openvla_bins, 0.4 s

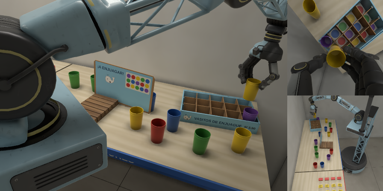R 483 -61 940, -15 89 43, -52 -44 73, 52, tips 0 -36 175, 30 32 177, 0 39 178, -30 32 177. Base. Camera 584, 5 -87 -49

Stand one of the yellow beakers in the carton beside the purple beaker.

131 132 132 128 127 127 62 128 128 128 128 128 128 128 128 128 128 128 128 128 128 128
